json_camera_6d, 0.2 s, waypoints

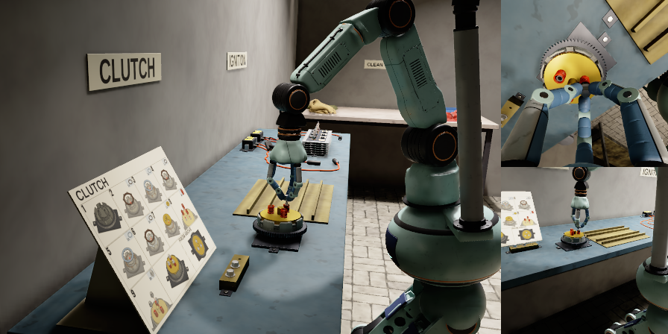R 95 73 1273, -2 97 24, 100 1 5, 10, tips 0 -12 146, 13 7 146, -11 6 146. Base. Camera 476, 3 -97 -24
{"arm": {"position": [0.095, 0.073, 1.273], "rotation": [-0.042, -0.241, 0.970, 0.999, 0.011, 0.046], "gripper": 0.010, "thumb": [0.000, -0.012, 0.146], "index": [0.013, 0.007, 0.146], "middle": [-0.011, 0.006, 0.146]}, "base": [0.000, 0.000, 0.000]}

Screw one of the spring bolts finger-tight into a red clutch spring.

{"arm": {"position": [0.095, 0.081, 1.276], "rotation": [-0.036, -0.241, 0.970, 0.999, 0.013, 0.040], "gripper": 0.000, "thumb": [0.000, -0.008, 0.145], "index": [0.010, 0.006, 0.144], "middle": [-0.007, 0.003, 0.144]}, "base": [-0.001, 0.000, 0.000]}
